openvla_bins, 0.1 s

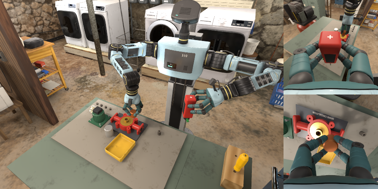R -48 99 904, 1 80 60, 97 12 -19, 13, tips 19 -14 129, 19 15 130, -19 14 129, -19 -15 129. L 219 45 714, -89 35 29, 3 -60 80, 35, tips 19 24 130, 19 -27 131, -19 -27 131, -19 24 131. Base. Camera 766, -2 -80 -60

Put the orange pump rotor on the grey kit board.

146 134 125 128 120 122 0 128 128 128 128 128 128 128 128 128 128 128 128 128 128 128 128 128 128 45 128 128 128 128 128 128 128 128 128 128 128 128 128 128 128
